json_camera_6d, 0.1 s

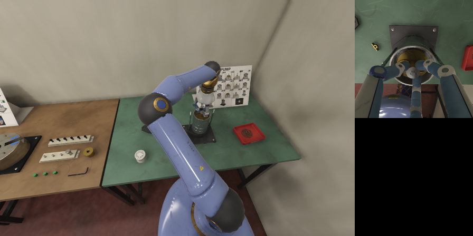R 140 -35 753, 0 65 76, 93 28 -24, 19, tips 0 -17 147, 15 4 146, -13 15 146. Base. Head -9 49. Camera 1617, 0 -66 -75
{"arm": {"position": [0.140, -0.035, 0.753], "rotation": [0.366, -0.706, 0.606, 0.931, 0.279, -0.237], "gripper": 0.019, "thumb": [0.000, -0.017, 0.147], "index": [0.015, 0.004, 0.146], "middle": [-0.013, 0.015, 0.146]}, "base": [0.000, 0.000, 0.000], "head": [-0.149, 0.851]}

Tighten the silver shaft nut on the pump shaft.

{"arm": {"position": [0.140, -0.035, 0.751], "rotation": [0.544, -0.637, 0.546, 0.839, 0.413, -0.354], "gripper": 0.004, "thumb": [0.001, 0.002, 0.136], "index": [-0.011, 0.004, 0.133], "middle": [0.003, -0.014, 0.130]}, "base": [0.000, 0.000, 0.000], "head": [-0.148, 0.851]}
